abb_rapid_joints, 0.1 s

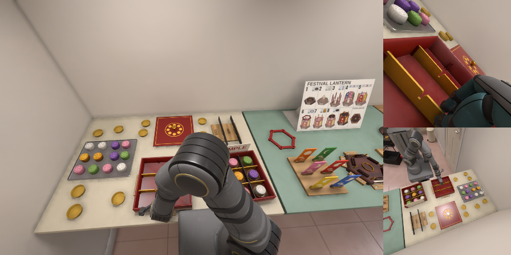R joints -52 29 14 139 -105 46 160, 291 254 31, 14 1 -99, 99 4 14, 0, tips 13 34 104, 18 43 106, 2 43 105. Torso joints 582. Base. Head -5 48. Camera 18 153 733, 67 -6 -74, -8 -100 0
MoveAbsJ [-51.6,28.8,14.4,139.2,-104.9,46.5,160.4], vmax, fine, tool0;
g_MoveTo 0.0;
Set_thumb [13.0,34.0,103.9];
Set_index [17.7,43.3,105.7];
Set_middle [1.6,43.3,104.6];
Set_torso [581.7];
Set_base [0.0,0.0,0.0];
Set_head [-4.6,47.6];

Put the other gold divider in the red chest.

MoveAbsJ [-51.6,29.7,14.3,138.9,-105.6,46.8,161.2], vmax, fine, tool0;
Set_thumb [17.6,60.3,89.9];
Set_index [15.5,22.5,94.8];
Set_middle [3.8,34.5,99.8];
Set_base [0.1,-0.1,0.0];
Set_head [-4.7,47.6];
